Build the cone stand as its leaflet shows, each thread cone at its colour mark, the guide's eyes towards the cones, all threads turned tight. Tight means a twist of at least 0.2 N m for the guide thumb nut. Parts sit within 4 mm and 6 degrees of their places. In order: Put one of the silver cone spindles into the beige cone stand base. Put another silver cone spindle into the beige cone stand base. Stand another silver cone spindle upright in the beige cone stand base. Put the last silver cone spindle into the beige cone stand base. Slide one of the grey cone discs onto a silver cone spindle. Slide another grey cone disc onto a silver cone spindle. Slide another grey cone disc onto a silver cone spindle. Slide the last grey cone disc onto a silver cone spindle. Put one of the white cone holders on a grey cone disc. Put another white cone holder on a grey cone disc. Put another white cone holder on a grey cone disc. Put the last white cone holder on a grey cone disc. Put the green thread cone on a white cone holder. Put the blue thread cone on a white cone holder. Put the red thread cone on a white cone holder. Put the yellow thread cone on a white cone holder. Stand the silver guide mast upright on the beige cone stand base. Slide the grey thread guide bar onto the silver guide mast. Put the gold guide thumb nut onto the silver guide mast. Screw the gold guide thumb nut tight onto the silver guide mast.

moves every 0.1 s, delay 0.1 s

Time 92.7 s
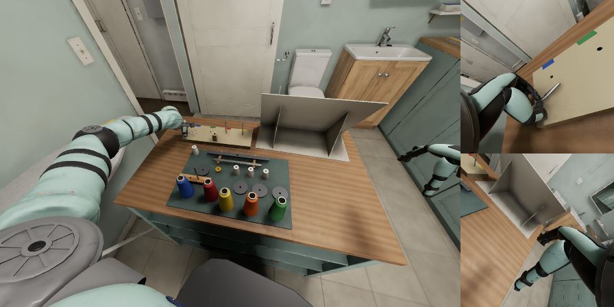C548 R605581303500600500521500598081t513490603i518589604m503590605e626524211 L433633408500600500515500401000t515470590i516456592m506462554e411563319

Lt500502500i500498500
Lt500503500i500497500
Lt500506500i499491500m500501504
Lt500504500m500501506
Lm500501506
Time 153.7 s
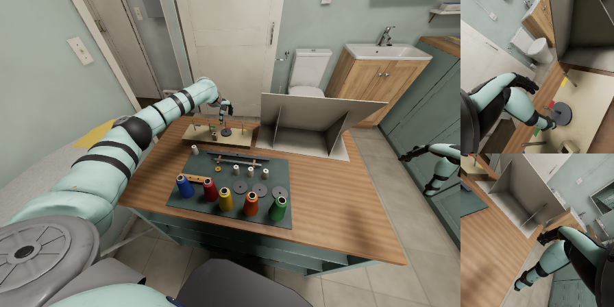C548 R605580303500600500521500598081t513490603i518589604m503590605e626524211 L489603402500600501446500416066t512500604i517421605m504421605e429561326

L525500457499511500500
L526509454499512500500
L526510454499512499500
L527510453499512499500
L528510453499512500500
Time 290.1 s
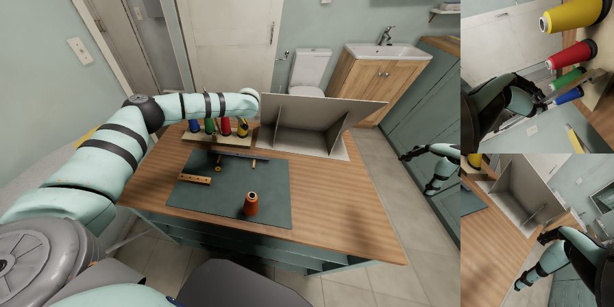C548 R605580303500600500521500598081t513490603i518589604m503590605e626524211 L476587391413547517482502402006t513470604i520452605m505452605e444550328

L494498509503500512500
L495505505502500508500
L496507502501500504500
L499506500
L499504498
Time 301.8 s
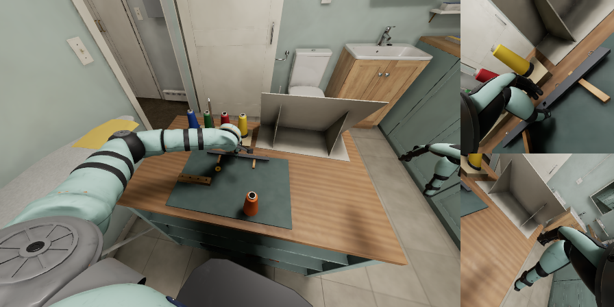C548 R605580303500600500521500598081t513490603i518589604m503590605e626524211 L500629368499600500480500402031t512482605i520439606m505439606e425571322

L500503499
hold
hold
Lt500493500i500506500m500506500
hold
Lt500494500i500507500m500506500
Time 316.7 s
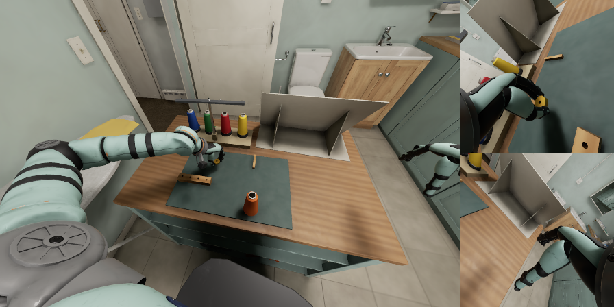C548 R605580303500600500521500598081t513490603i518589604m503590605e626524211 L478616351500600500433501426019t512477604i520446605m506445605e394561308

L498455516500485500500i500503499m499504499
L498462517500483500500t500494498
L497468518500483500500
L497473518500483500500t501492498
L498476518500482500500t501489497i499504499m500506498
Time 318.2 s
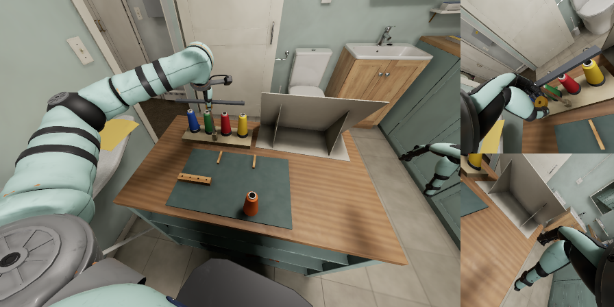C548 R605580303500600500521500598081t513490603i518589604m503590605e626524211 L474574383500600500526500403019t512477604i520446605m505445605e416542322

L497478518500483501500t500494499
L497479517500483500500
L498484516501484500500t500495499i499501499m500503498
L498491514501486500500t500497499
L498503510501490501500m500502499
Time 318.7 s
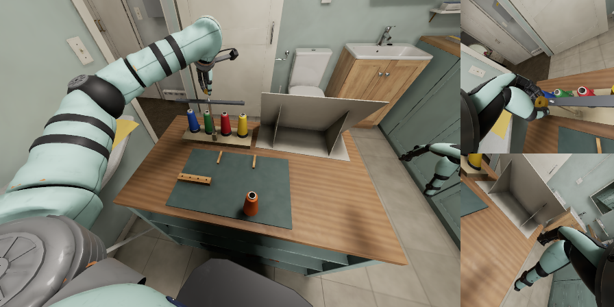C548 R605580303500600500521500598081t513490603i518589604m503590605e626524211 L473565392501600499554499416019t512478604i520446605m505445605e428536326

L498512506501493501500t500495499
L498512503t501491498i500503500m500504499
L499508500t501487497i500505499m500506498
L499504498m500507498
hold
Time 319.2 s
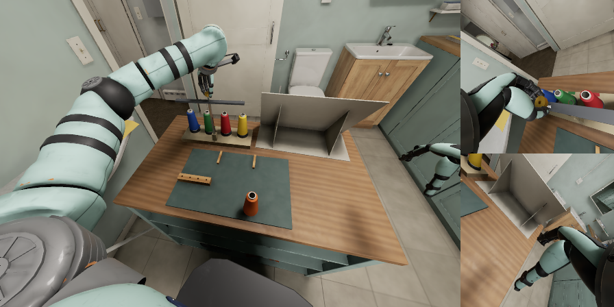C548 R605580303500600500521500598081t513490603i518589604m503590605e626524211 L473571394500600500560500420018t512476604i520446605m505445605e430539326

Lt500491498m500506498
Lt500493498i499503499
Lt500494499i499502500m500505499
Lt500496499m500504499
Li500501500m500503499
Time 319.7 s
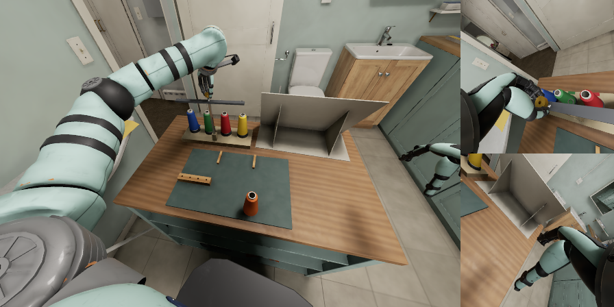C548 R605580303500600500521500598081t513490603i518589604m503590605e626524211 L473571394500600500560500420019t512478604i520446606m506445606e430539326

Lt500497499
L499499499t500497500m500502499
L499500500t501498500
L499502500
L499503499
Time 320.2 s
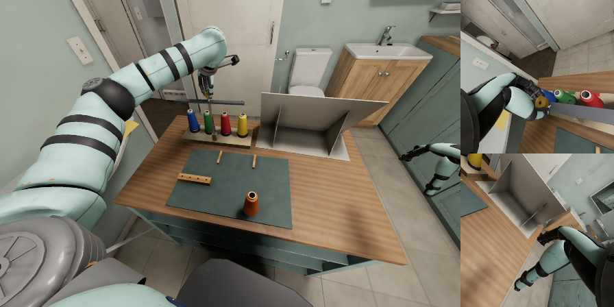C548 R605580303500600500521500598081t513490603i518589604m503590605e626524211 L473571395500600500560500420020t513479605i520446606m506445605e430539327

L499503499
L499503499i500500499
L499503498
L499503499t500498500
L499503499t500495499i500501500
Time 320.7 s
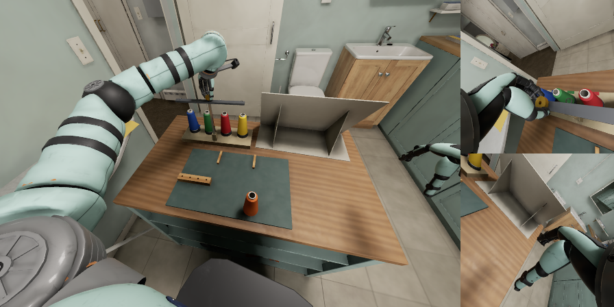C548 R605580303500600500521500598081t513490603i518589604m503590605e626524211 L473574395500600500559500420020t513479605i520446605m506446605e430540327

Lt500491498i499503500m499503499
hold
Lm500504499
Lt500494499
Lt500496499i500501500m500503499
L500496499t500497499
L499494499m500502499
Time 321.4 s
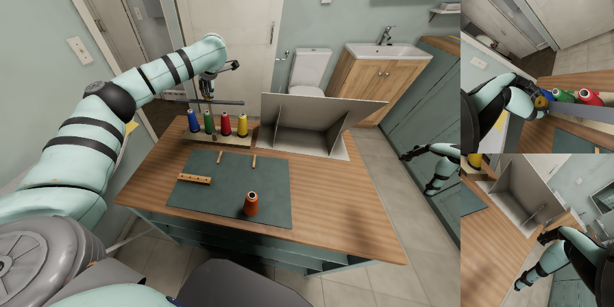C548 R605580303500600500521500598081t513490603i518589604m503590605e626524211 L473574395500600500559500420020t512478605i520446606m505446605e430540327

L499492499t500497499
L499491498
L499492498t500496499
L499494498t500493499i500502499m500503499
L499496499t500491498i500503499m500504499
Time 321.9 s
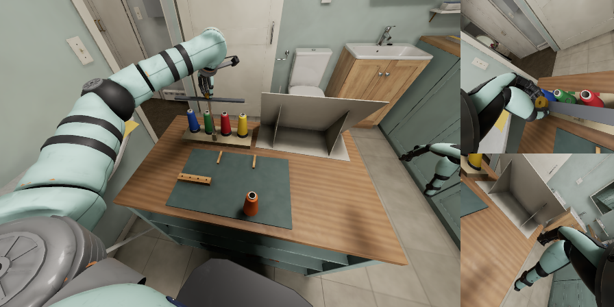C548 R605580303500600500521500598081t513490603i518589604m503590605e626524211 L473571395500600500559500420019t512478604i520446605m506445605e430539326

L499496499
Lt500493498
Lt500494499i499502500
Lt500495499
hold
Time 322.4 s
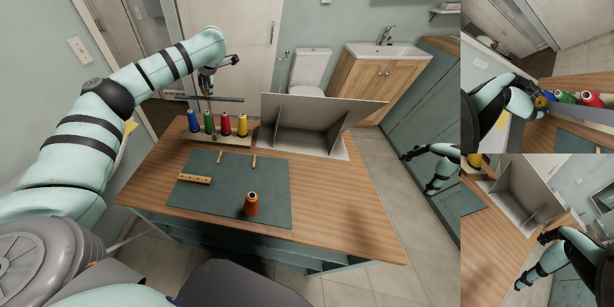C548 R605580303500600500521500598081t513490603i518589604m503590605e626524211 L473571395500600500559500420019t512478604i520446606m506445606e430539326

Lt500496500i500501500m500503499
Lt500497500
Lt500497499m500502499
L500499497t501497499
L500501495t501498499i500500499
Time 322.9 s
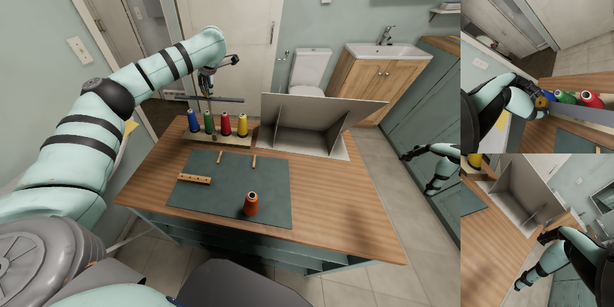C548 R605580303500600500521500598081t513490603i518589604m503590605e626524211 L473571394500600500559500420020t512478605i520446606m506445606e430539326

L500502495
L500502497
L499503499t500494499i500502500m499503499
L499504500t500489498i499504500m499505499
L499503501t500486497i499505499m499506498
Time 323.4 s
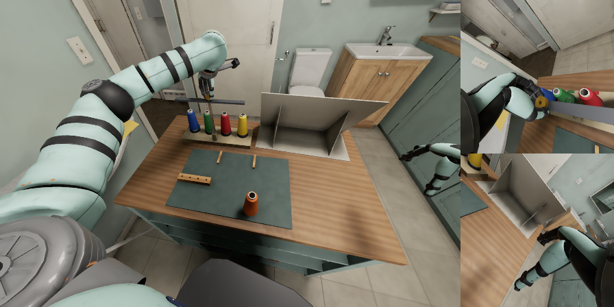C548 R605580303500600500521500598081t513490603i518589604m503590605e626524211 L473574394500600500559500420019t513477604i520446606m505445606e430540326

L499502502t500488497
Lt500492498i500504499m500505498
Lt500495498i500502499
Lt500496499m501504498
Lt499497500i500501500m500503499
L499499499500501499500t500495499
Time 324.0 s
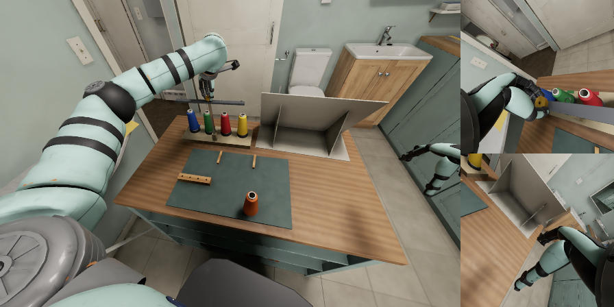C548 R605580303500600500521500598081t513490603i518589604m503590605e626524211 L473574395500600500560500420019t513478604i520447605m505446605e430541327

L499499498500509499500t500492499i499502500m500503499
L499498498500520500500t500494499i499501500
L499499499500533500500t499496499
L499499499500542500500t499497499m500503499
L499499498500546500500t499498499m500502499
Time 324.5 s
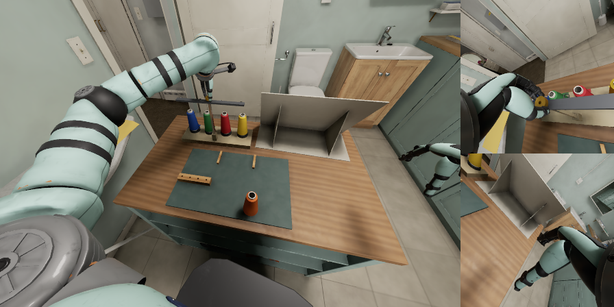C548 R605580303500600500521500598081t513490603i518589604m503590605e626524211 L473574395500600500525500403019t513478605i520446606m505445605e420544324

L499499499500547499500i500501499
L499499499500546499500t499498500
L499498499500546499500t499496499
L499498499500547499500t500492498i500503499m500504499
L499499499500547499500t500488497i500505499m500506498
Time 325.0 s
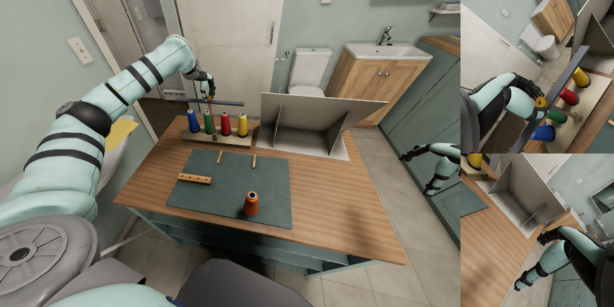C548 R605580303500600500521500598081t513490603i518589604m503590605e626524211 L473574394499600500440499420019t513478604i520446605m505445605e414550322

L499499499500546499500t500487497i499505499m500507498
L500499499500544500500t499491498i499504499m500505498
L500499499500537500500t500497499i500501499m500502499
L500499499500525500500t500501500i500499500m500499500
L500499498500503501500t500502500i500498500m500498500
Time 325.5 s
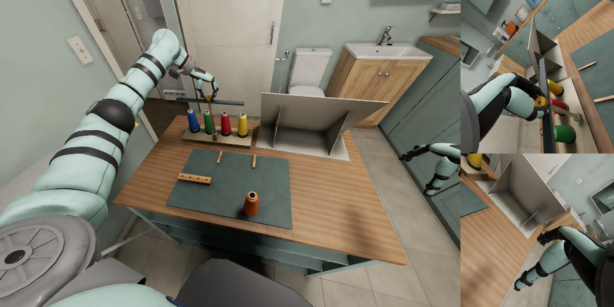C548 R605580303500600500521500598081t513490603i518589604m503590605e626524211 L473574395501600500401501486019t514478604i520446605m506445605e430548327

L500498498500482501500t499502500i500498500m500498500
L498498498500465501500t499502500i500497500m500497500
L498499498500455500500t500504500i500494500m500495500
L500499498501451499500t500503500
L501498498500450500500
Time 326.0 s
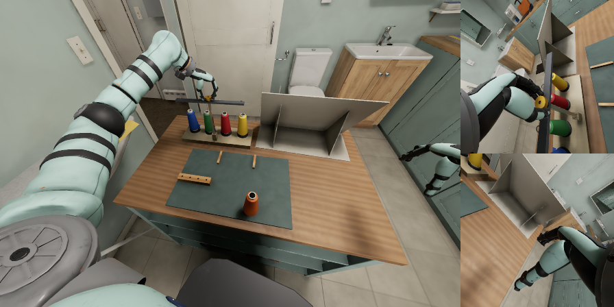C548 R605580303500600500521500598081t513490603i518589604m503590605e627524211 L473575394499600500422499437028t513481604i520441605m506440605e415550322

L501498499500450500500
L501498499501450499500t500501500i500499500
L500499499501450499500
L499499499500450500500
L499498499500450501500
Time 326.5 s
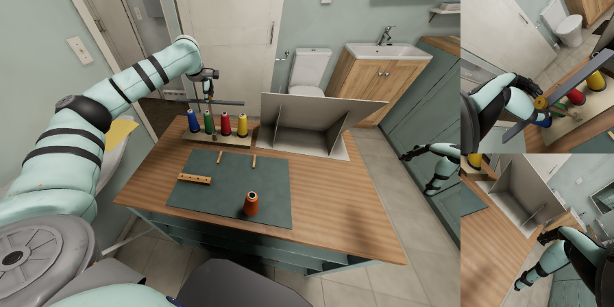C548 R605580303500600500521500598081t513490603i518589604m503590605e626524211 L473575395501600500507500400031t513483604i520438605m506438605e419543324

L500497499500452501500t500497500i500502500m500503500
L500497499500460501500t500495500i500504500m500505500
L500497499500472501500i500504500m500505500
L500498498500486501500t500496500i500504500m500504500
Lt500499500i499500500m500501500
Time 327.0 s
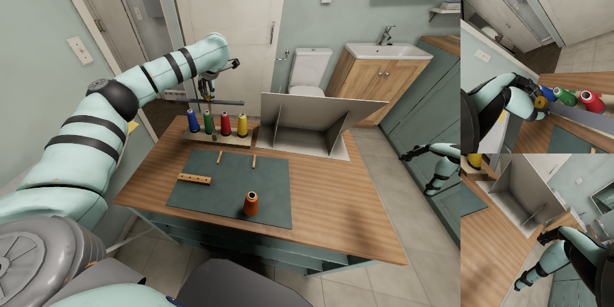C548 R604580303500600500521500598081t513490603i518589604m503590605e626524211 L473574395500600500571500430023t513479604i520442605m506443605e434539327

Lt500495499i500501500m500503499
L499499499500503500500t500494499i500502500
L499499499500511500500t500496499i500501500
L499499498500520500500t500496499i500502500m499504499
L499499498499533499500t500495499i500503500m499505499e472506494
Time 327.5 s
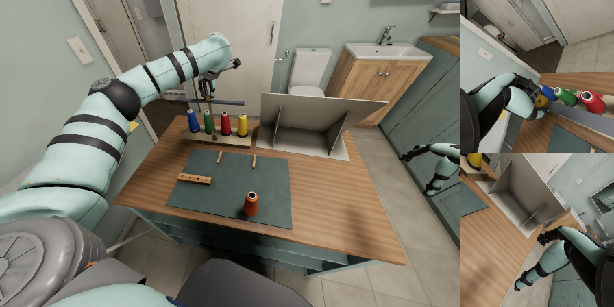C548 R605580303500600500521500598081t513490603i518589604m503590605e626524211 L473575395500600500563501423020t513477604i520443605m506444605e430540327

L498499499499545499500t500494499i500504499
L498499499500550500500t500492498i499505499
L499498499500550500500t500491498m500503499
L499498499500550499500t500490497i499505498m500504498
L500499499500550499500t500490497
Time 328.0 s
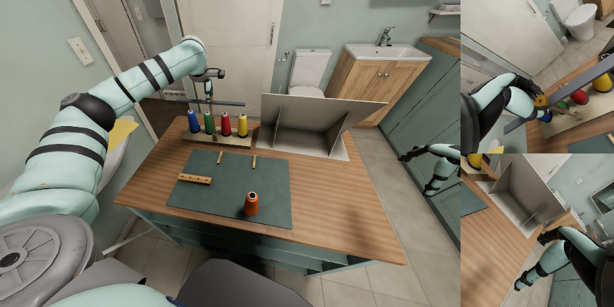C548 R605580303500600500521500598081t513490603i518589604m503590605e627524211 L473575395499600499481499402018t514476604i520444605m505446605e414546322

L499498499500550499500t499489497i499507498m500505498
L499498499500550499500
L499498499500550499500
L500498499500549499500t500491498i500505499m500504499
L501498499500540500500t500497500i500502500m500501500
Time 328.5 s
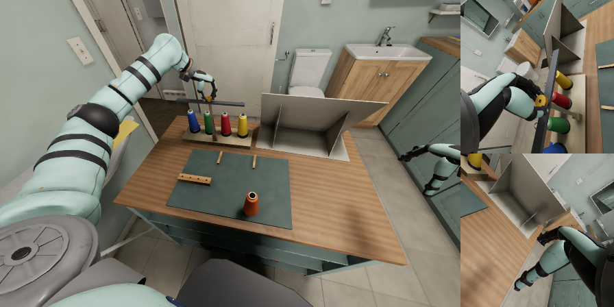C548 R605580303500600500521500598081t513490603i518589604m503590605e627524211 L473575395500600500409500459018t513476604i520444605m505446605e423550325

L501498498500528501500t500501500i500499500m500499500
L501498497500515501500t500501500i500498500
Lt500501500i500498500m500498500
Lt500502500i500497500m500497500
Lt500504500i500496500m500496500
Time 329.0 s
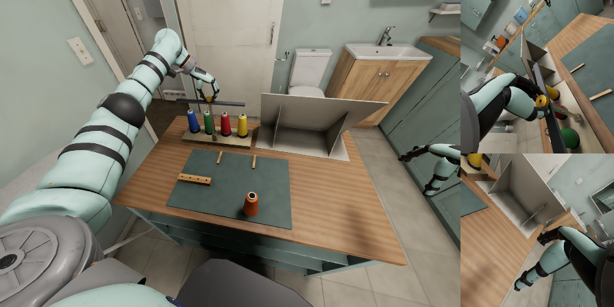C548 R605581303500600500521500598081t513490603i518589604m503590605e626524211 L473575395500600500400500494022t513478605i520442605m505444605e432547327

Li500498500m500495500
Li500499500
Lt500502500
L499498498500499500500
L499498498500490500500i500499500
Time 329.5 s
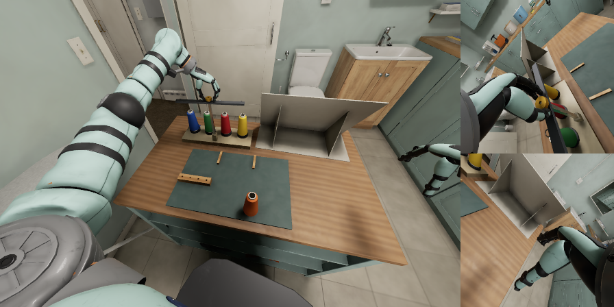C548 R605581303500600500521500598081t513490603i518589604m503590605e626524211 L473575395500600500400500493030t513482605i520439605m505439605e432547327

L499499497501479500500
L498499497501466500500m501499500
L498499498500454499500
L500499498500450499500
L501498498500449499500
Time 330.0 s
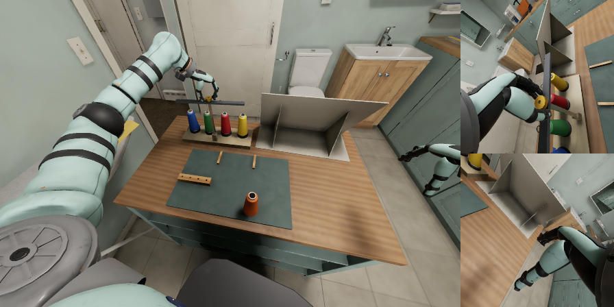C548 R605580303500600500521500598081t513490603i518589604m503590605e627524211 L473575394499600500422499437032t513483605i520438605m506438605e414550322

L501498499501449499500
L501498499501449500500
L500499499500449500500
L500498499500449500500
L500497499500448500500
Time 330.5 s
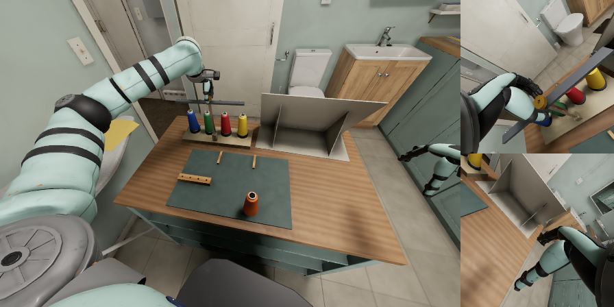C548 R605581303500600500521500598081t513490603i518589604m503590605e626524211 L473576394500600499509499400032t513483605i520438605m506438605e419543324

L499498499500449501500t500497500i500502500m500502500
L500498499500459501500t500495500i500505500m500505500
L500497499501470501500t500495500i500505500
L499498498500483501500t500496500i500505500m500505500
Li500501500m500501500
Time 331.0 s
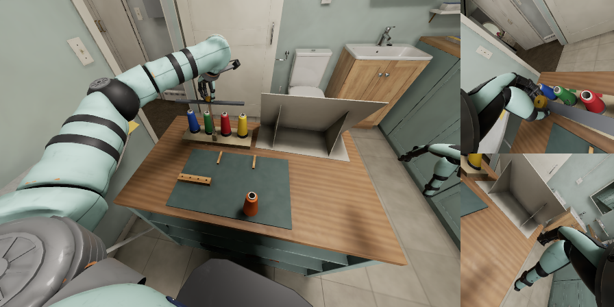C548 R605581303500600500521500598081t513490603i518589604m503590605e626524211 L473575395500600501575500434023t513478605i520443605m506442605e435538327

L499498498500501500500t500493498i500503499m499503499
L499498499500503500500t501488497i499505499m499505498
L499498499500510500500i499505499
L499498498500520500500t500490497i499505499m500507498
L499499498500533500500t500490497i500506498
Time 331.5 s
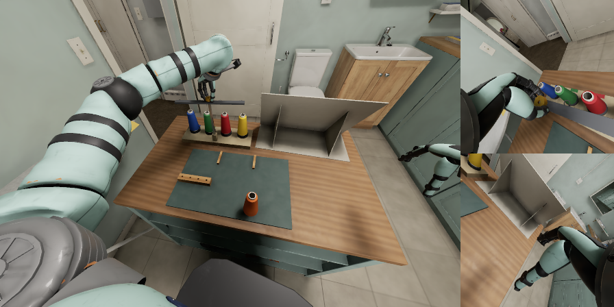C548 R605581303500600500521500598081t513490603i518589604m503590605e626524211 L473575394500600500568500427018t514475604i520445605m505443605e431540327

L499499498500545500500
L499499498500550500500
L498498499499551499500e470509490
L499498499499552499500
L499499499500552499500
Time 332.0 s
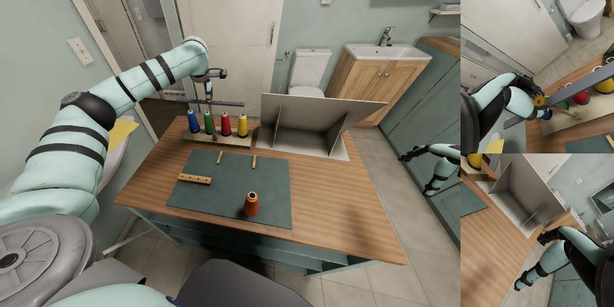C548 R605580303500600500521500598081t513490603i518589604m503590605e627524211 L473575394499600499487499401017t514475604i521446605m505444605e414545322

L499499499500552499500
L499498499500551499500
L500498499500551499500
L500498499500550499500t499492498i499503499m500505498
L500498499500542499500t499497499i500501499m500502499
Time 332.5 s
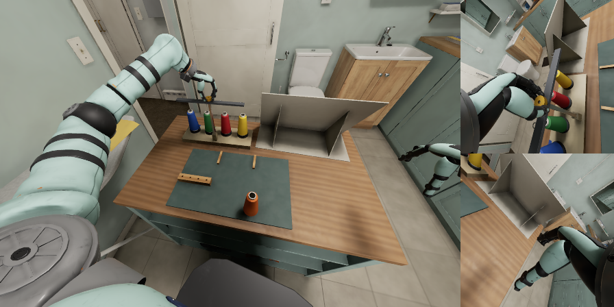C548 R605580303500600500521500598081t513490603i518589604m503590605e627524211 L473575394499600500410499457017t514475604i521446605m505444605e421550324

L500498499500529500500t500501500i500499500m500499500
L500498498500506501500t500501500i500499500
L500498497500484501500t500502500i500498500m500498500
L499499498500466501500t500502500i500497500m500497500
L498499498500454500500t500504500i500496500m500496500
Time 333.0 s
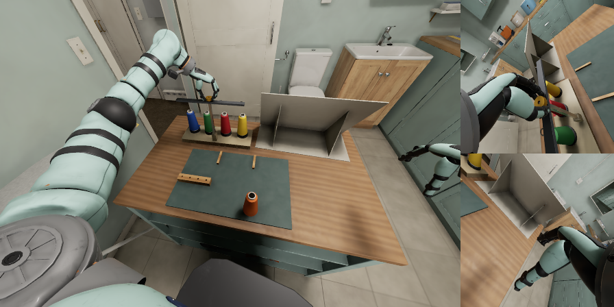C548 R605580303500600500521500598081t513490603i518589604m503590605e626524211 L473575394499600500404499470022t514478604i521444604m505442605e420550324

L499498498500450499500
L500499499500449499500t499503500i500497501
L501499499501449500500t499502500
L501498499501449500500t499502500
L501498499500449500500i499499500
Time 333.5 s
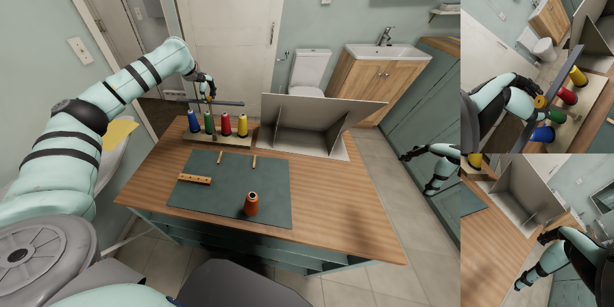C548 R605580303500600500521500598081t513490603i518589604m503590605e626524211 L473575394500600500470499405030t514482604i521439605m505439605e414544322

L500498499500448500500
L500498499500448500500
L500498499500450501500t499498500i500502500m500502500
L499497499500459502500t499495500i500505500m500505500
L500497498500470502500
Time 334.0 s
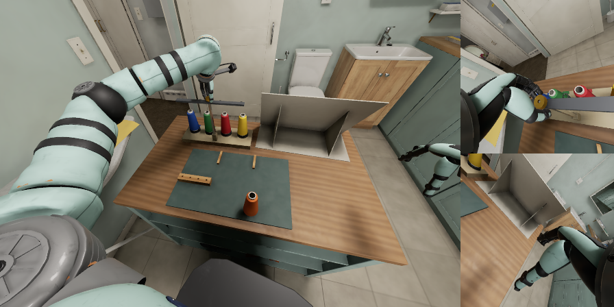C548 R605580303500600500521500598081t513490603i518589604m503590605e626524211 L473575394501600500561499421029t513482604i520440605m505440605e431539327

L500498498500483501500t500496500i500505500m500505500
Lt500499500i500501500m500501500
L498498498500501500500t501495499i500503499m500503499
L498499498500503500500t501490498i500504499m500504498
L499499499500510500500t501489497i499505499m500505498
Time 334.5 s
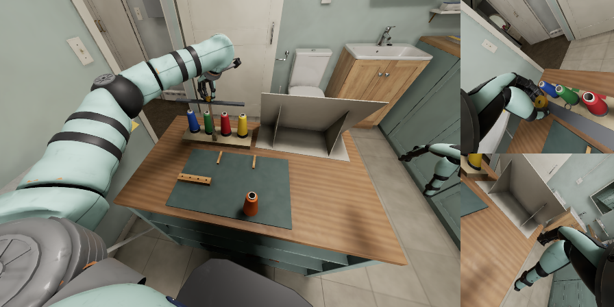C548 R605580303500600500521500598081t513490603i518589604m503590605e626524211 L473575394500600500575500434020t513477604i520444605m505444605e435538327

L499498499500520500500t501489497i499506499m500506498
L499499498500533500500
L499499498500545500500
L499499499500550499500t500490497
L499499499500551499500t499490497
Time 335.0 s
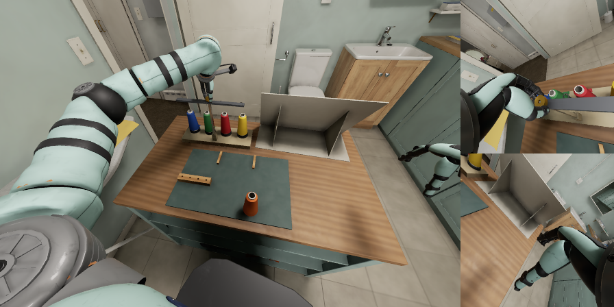C548 R605580303500600500521500598081t513490603i518589604m503590605e626524211 L473575394499600500526500403018t514476604i520445605m505445605e419543324

L499499499500552500500
L499499499499552499500
L499498499499551499500
L499498499500551499500
L500499499500552499500
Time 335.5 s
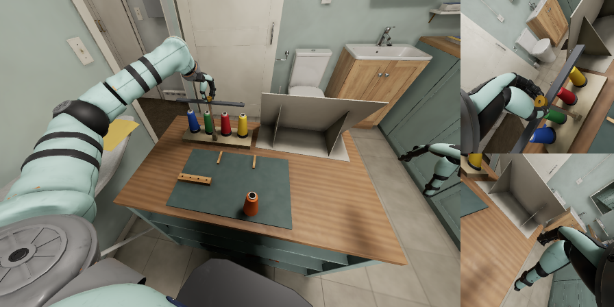C548 R605580303500600500521500598081t513490603i518589604m503590605e626524211 L473575394499600500434499425018t513476604i520445605m505445605e414549322

L500498499500551499500t500492498i500504499m500505499
L500498499500542499500t500497499i500502499m500502499
L501499498500530500500t500501500i500499500m500499500
L501498497500516501500t500501500
L500498498501505501500t500501500i500498500m500498500
